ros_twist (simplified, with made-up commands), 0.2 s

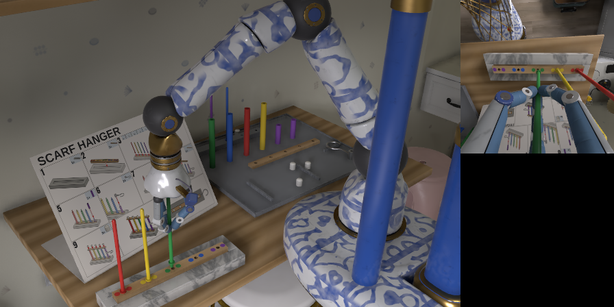R 256 401 165, 3 -1 -100, 50 87 0, 4, tips 0 -9 146, 9 5 146, -9 5 146. Base. Camera -531 822 834, 70 -51 -49, -59 -81 0

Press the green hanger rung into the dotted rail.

twist: {linear: {x: -0.002, y: 0.000, z: -0.021}, angular: {x: 0.01, y: 0.04, z: 0.00}}
gripper: {position: 0.000}
thumb: {thumb_x: 0.000, thumb_y: 0.000, thumb_z: 0.000}
index: {index_x: 0.000, index_y: 0.000, index_z: 0.000}
middle: {middle_x: 0.000, middle_y: 0.000, middle_z: 0.000}
cmd_vel: {linear: {x: 0.000, y: 0.000}, angular: {z: 0.00}}
